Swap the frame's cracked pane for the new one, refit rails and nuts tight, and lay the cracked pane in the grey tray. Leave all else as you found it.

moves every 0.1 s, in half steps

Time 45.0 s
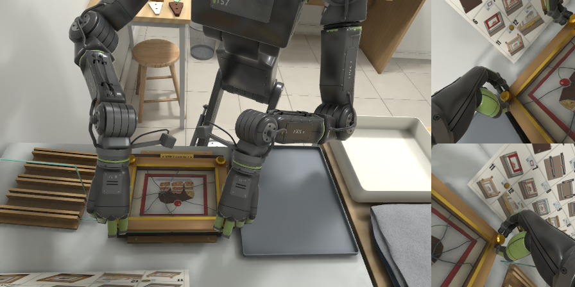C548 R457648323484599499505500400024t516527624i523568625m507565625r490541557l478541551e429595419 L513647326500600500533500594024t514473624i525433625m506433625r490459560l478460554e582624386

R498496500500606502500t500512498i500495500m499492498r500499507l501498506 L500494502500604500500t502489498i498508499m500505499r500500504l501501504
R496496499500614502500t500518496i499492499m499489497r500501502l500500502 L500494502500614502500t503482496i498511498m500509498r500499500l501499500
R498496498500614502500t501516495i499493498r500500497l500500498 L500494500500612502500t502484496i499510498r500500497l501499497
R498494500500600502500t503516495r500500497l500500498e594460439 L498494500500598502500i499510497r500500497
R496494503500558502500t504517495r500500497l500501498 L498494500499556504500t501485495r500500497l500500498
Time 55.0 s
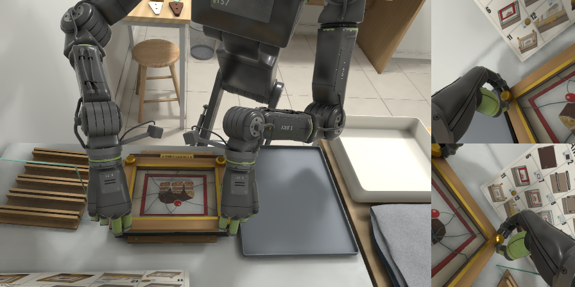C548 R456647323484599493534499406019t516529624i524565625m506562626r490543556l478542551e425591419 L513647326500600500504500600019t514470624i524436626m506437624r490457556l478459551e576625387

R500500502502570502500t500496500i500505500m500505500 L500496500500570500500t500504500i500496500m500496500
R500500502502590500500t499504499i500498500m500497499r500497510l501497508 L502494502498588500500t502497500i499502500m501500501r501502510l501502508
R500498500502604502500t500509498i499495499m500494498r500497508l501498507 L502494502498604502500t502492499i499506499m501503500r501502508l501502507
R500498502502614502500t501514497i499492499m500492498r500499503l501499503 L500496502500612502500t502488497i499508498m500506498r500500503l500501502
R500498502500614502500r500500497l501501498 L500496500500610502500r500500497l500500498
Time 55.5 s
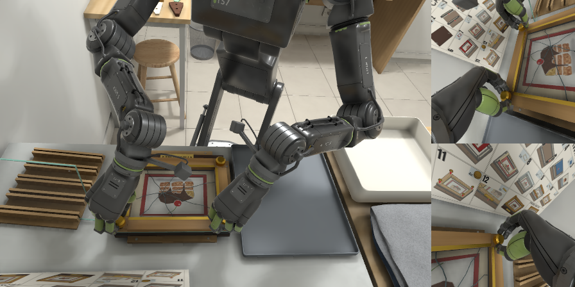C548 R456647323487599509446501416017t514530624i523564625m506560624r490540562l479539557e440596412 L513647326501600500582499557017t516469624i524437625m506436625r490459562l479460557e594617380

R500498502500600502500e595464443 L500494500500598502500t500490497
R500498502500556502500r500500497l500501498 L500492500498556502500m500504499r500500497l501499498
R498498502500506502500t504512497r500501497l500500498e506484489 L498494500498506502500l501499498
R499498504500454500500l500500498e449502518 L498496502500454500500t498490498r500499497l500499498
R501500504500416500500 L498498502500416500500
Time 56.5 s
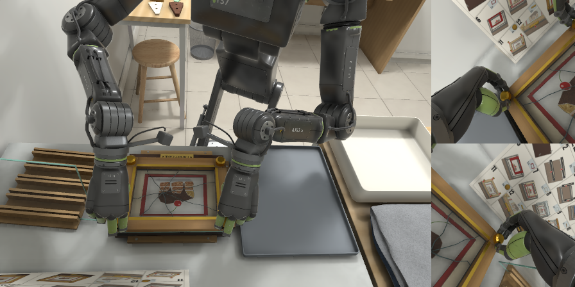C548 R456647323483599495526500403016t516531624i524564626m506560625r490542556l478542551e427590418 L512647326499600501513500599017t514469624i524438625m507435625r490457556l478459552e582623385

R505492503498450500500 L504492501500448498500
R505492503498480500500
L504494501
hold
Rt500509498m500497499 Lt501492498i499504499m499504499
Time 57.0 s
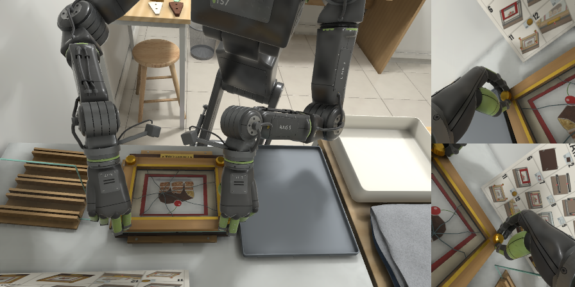C548 R456647323484598492541499409017t516531624i524565626m506560625r489542556l478542551e424589419 L512647326500600500497500600017t514469624i524437625m507435625r490457556l478459551e575624387

R505498503500502500500t500503499i500498499m500499499 L504498501498502500500t500497499i500501499m500502499
R505502503500508500500t500499500i500501500m500501500 L504502499498508500500t500501500i500499500m500499500
R505502503502538500500t500497500i500503500m500503500e524530497 L504500499500538500500t500503500i500497500m500497500
R504500501502572500500t501495500i500505500m500505500e546550493 L502498502502572500500t500504500i500495500m500495500
R502500500502592502500t500504499i500497499m500498499r501498510l501497509 L502498502500592500500t500497500i499501500m500501500r500502510l500502508
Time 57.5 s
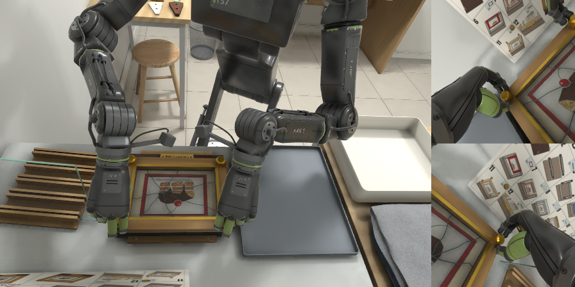C548 R457647323484599499506500400025t516527624i524568626m506565625r490542556l478542551e429595419 L513647326501600500533500594025t515472624i524434625m506432625r490458557l478459552e583623385

R498498500502606502500t500510498i500493499m500494499r501498508l501497507 L502496500500606500500t501491498i499505499m500505499r500502508l501502507
R496498501500614502500t500514497i499491498m500492498r500500503l501499503 L500496500500614502500t501487497i499507499m500507498r500501503l500501502
R496498501500612502500t501512497r500500497l501501498 L500494502500610502500r500500497l501499498
R496496503500602502500t502512497i499496499r500500497e594464441 L500494502499598504500m500504499
R497496505501562504500t503512497r500500497l500500498 L498494500499560504500r500500497l501499498
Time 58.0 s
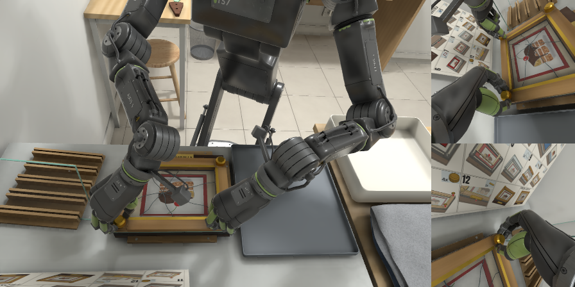C548 R457647323490599513426501433017t514531624i524563625m507562625r490541561l479540555e451594407 L513647325501600500594499534017t516468624i523436625m506435624r490459561l479460556e596611375

R497496505501514504500l500500498e511480486 L496494503500512502500l500500498
R497496505498460500500r500501497l500500498 L497496505500460500500t499490497r500499497l500500498
R496498503498420500500 L497498505500420500500
R499498504498396500500l500501498e410508548 L498498502500398500500r500499498l500499498e473546538
R499500504500388500500r499501498 L498500500500388500500
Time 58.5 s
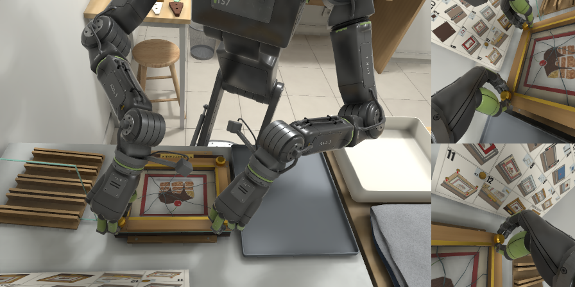C548 R456647323484599505472500404016t516531624i524564625m507561625r490542557l478541552e438594412 L513647326500600501563499578017t514468624i524437625m506435625r490458557l478459552e594616380

R499498504498394500500 L500498500500392500500
R500494502498406498500 L500494500500406500500r499499499l500499499
R500492502498416498500e464476515 L502494502500416500500
R500492502498448498500 L502492502500448498500
R502492502498482500500 L502492502500480498500
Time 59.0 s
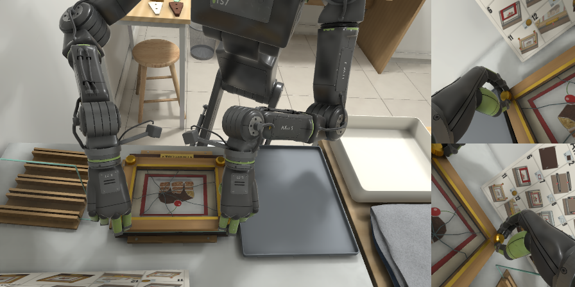C548 R456647323485599493539500408016t517531624i524565625m507561625r490542556l478541551e425590419 L512647326499600500499500600017t514469624i524437625m506435625r490458556l478458551e577624386

Rt498510497i499494498r500501500l500501499 L502494502
hold
R502492502
L502492502
L502488502
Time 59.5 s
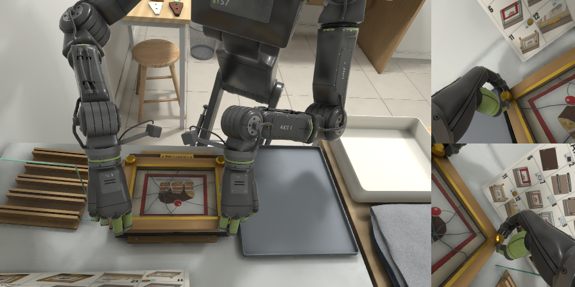C548 R456647323484598493540500408017t516531624i524564625m507561625r490543556l478542551e425590419 L512646326500600500497500600018t514469624i524437625m506435625r490458556l478458551e576624386

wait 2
L502492500
hold
Rt499509498i500496499 Lt501492498i499504499m500503499
R502498502t500503499i500498499m500498499 L502500500498502500500t500497499i500501499m500501499
R502502502500506500500t500499500i500501500m500501500 L502506502498508500500t500501500i500499500m500499500
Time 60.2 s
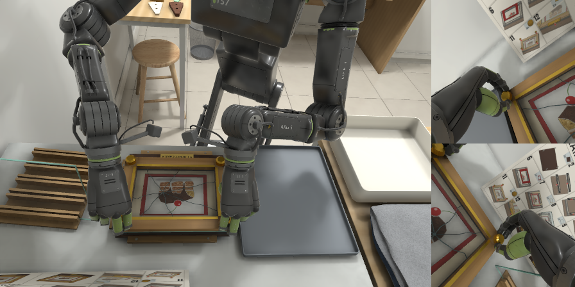C548 R456647323484598492540499408017t516530624i524564625m507561625r490543556l478542551e425590419 L512646326500600500497500600019t515470624i524437625m506436625r490458556l478458551e576624386

R502502502500536500500t500497500i500503500m500503500e520524498 L502504502500536500500t500502500i500496500m500496500
R502500502502568500500t500496500i500505500m500505500 L500500502502568500500t500504500i500495501m500494501
R502500502502588500500t499501500i500497501m500499500r500497510l501497509 L502498502500588500500t500499500i500499500m500499500r501502510l501503508
R500498500502602502500t499501500i500497501m499500500 L502498502500602500500t500494499i500504500m500504500r500502509
R498500502502612502500i500495500 L500498502500612500500t501489498i499507499m500507499r500501504l501501504
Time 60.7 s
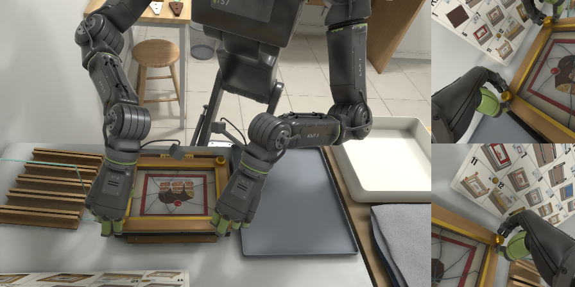C548 R456647323484599504477500403021t516528625i524565626m506564625r490540564l479539558e435596415 L513647325501600500558500581022t515471624i524434625m506433625r490460564l479461557e591618381

R498500502500610502500t500503499i500499499m500499499 L500496502500610502500t500501500i500505500m500504500r500500503l500500502
R499500504500602502500t501508498i499497499m500496499r500501499l500500499e597470442 L500496502500600502500t499500500i500501500m500499500r500500502
R497498505502564502500t501512497i499496498m500495498r500500497l501500497 L498496500500562502500t498496499i500502499m500501499r500500501l500500501
R497496505500518502500t501511497m500494498e513478485 L498496502500516502500t499489497i499504498m500503498r500500497l500500497
R497496507500462502500i499496499r500500497l501501497 L497498507500462502500t501488497m500504499l501500497e489534527
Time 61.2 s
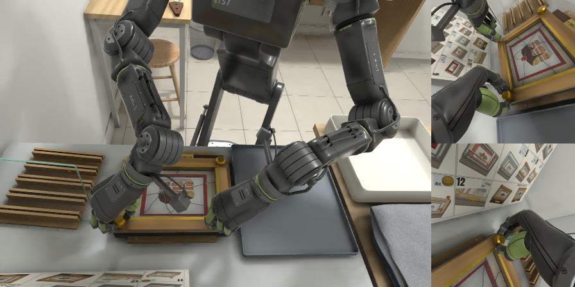C548 R457647323490599513421500439018t515530624i524562625m506562625r490540563l479539557e452591405 L513646325500600500596500527018t515470624i524436625m506436624r490460565l478461558e597609374

R497498507500416500500r500500497 L497500507500418500500i499505499r500500497
R497500505500394500500l500500498 L497500507502394500500r500500497l501499498e464552546
R499500504498384500500t499510498r500500497l500500498 L497500505500386500500m500503499l501499498
R499498504498392500500e428486541 L498500502500394500500r500500497l500500498
R499496504500406498500r500501497l500501498 L498496502500406500500t504491498l500500498
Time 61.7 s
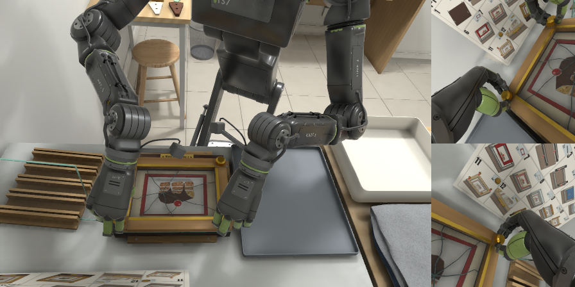C548 R457647323482598500501500400017t517530624i523563625m506562625r490540559l479540554e430592416 L513647326500600500538500593017t514469624i524436625m507437624r490460560l479460554e586622385

R499492504500418498500 L498494502500416500500r500499497l500500498
R498492502498446498500 L498494502500444500500
R498492500496478499500t498509497r500501499l500501499 Lt503489497r500499498l500499498
R500492500498494500500
hold
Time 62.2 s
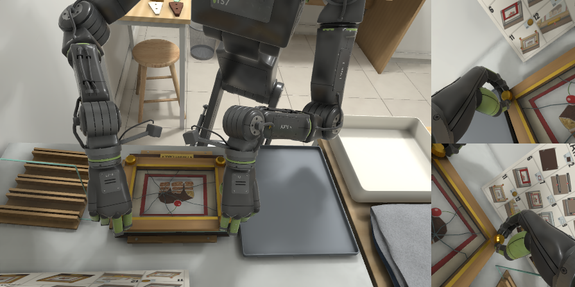C548 R456647323485599493540499408018t517530624i523563625m506562625r490541557l478541552e425589419 L513646326499600500498500600017t514469624i524436626m507437624r490459557l479459552e575625388

Rt497509497r500501499l500501499 Lt504490497i499506498m499503499r499499499l500499499
hold
hold
L500490500
hold
